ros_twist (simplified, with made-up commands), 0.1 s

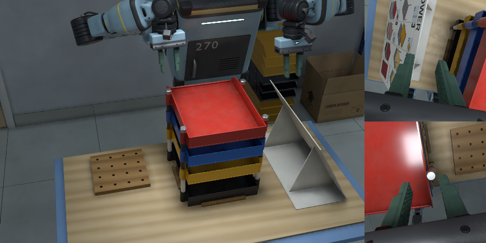R 402 -268 418, 25 2 -97, 5 -100 0, 37. L 525 121 418, 26 1 -97, 0 -100 -1, 30. Base. Camera 1754 -544 1240, -78 18 -60, 23 97 0

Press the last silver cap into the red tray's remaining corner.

finished: true
